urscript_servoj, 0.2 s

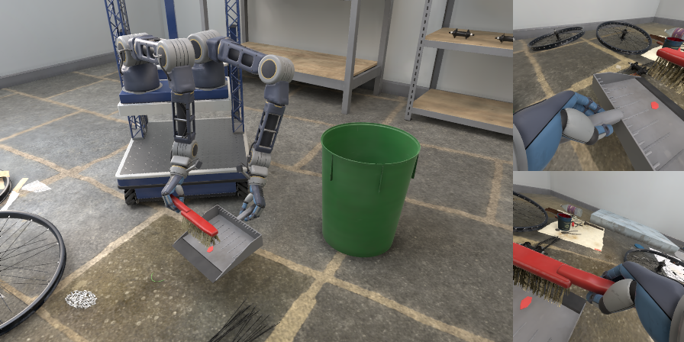R joints -32 77 -4 105 51 -44 48, 686 18 252, 41 27 -87, 55 -83 0, 0, tips 13 34 102, 18 44 104, 4 39 102, -10 36 99. L joints 46 90 19 97 141 35 -136, 673 243 195, 26 -66 -71, -79 -57 24, 11, tips 13 -28 104, 17 -56 105, 3 -46 106, -10 -47 102. Torso joints 147. Camera 1801 205 1026, -86 7 -50, 9 100 -2
servoj([-0.5528, 1.3473, -0.0628, 1.8241, 0.8825, -0.7734, 0.8404]) # right
rq_move(255) # right
set_thumb([0.013, 0.034, 0.102]) # right
set_index([0.018, 0.044, 0.104]) # right
set_middle([0.004, 0.039, 0.102]) # right
set_ring([-0.010, 0.036, 0.099]) # right
servoj([0.7984, 1.5716, 0.3271, 1.6869, 2.4661, 0.6028, -2.3806]) # left
rq_move(220) # left
set_thumb([0.013, -0.028, 0.104]) # left
set_index([0.017, -0.056, 0.105]) # left
set_middle([0.003, -0.046, 0.106]) # left
set_ring([-0.010, -0.047, 0.102]) # left
set_torso([0.147])

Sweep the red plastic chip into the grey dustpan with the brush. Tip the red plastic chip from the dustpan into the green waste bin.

servoj([-0.5350, 1.3272, -0.0650, 1.8503, 0.8865, -0.7769, 0.8588]) # right
set_thumb([0.017, 0.054, 0.094]) # right
set_index([0.016, 0.026, 0.095]) # right
set_middle([0.004, 0.038, 0.101]) # right
set_ring([-0.009, 0.037, 0.100]) # right
servoj([0.8118, 1.5175, 0.3315, 1.7463, 2.4690, 0.6086, -2.3788]) # left
rq_move(255) # left
set_thumb([0.016, -0.055, 0.092]) # left
set_index([0.017, -0.036, 0.097]) # left
set_middle([0.004, -0.039, 0.102]) # left
set_ring([-0.010, -0.046, 0.102]) # left
set_torso([0.144])
